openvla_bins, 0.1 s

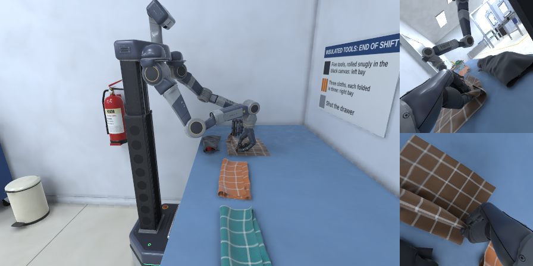R 216 79 1147, -61 69 40, 78 62 10, 0, tips 17 40 124, 22 52 126, 4 48 126, -13 47 122, -27 49 109. L 224 5 1372, -16 96 -25, 33 29 90, 0, tips 14 -42 124, 23 -52 126, 3 -48 125, -13 -47 121, -28 -48 109. Base. Camera 1282, -4 -95 -30

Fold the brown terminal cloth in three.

128 129 129 129 128 129 0 128 128 128 128 128 128 128 128 128 128 128 128 128 128 128 128 129 129 123 118 127 0 128 128 128 128 128 128 128 128 128 128 128 128 128 128 128 128 128 128
